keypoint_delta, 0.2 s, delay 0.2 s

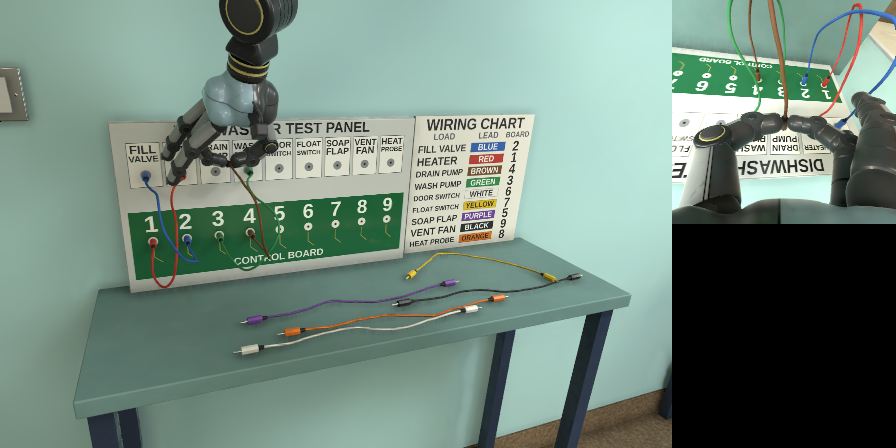R -181 182 797, -28 87 40, -89 -8 -45, 5, tips 0 -14 159, 30 96 176, 0 14 160, -30 96 175. Camera 450, 1 34 94, 100 -3 0

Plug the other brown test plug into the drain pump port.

R484531518492499497501500500t500517488i500499501m500474482r500499501
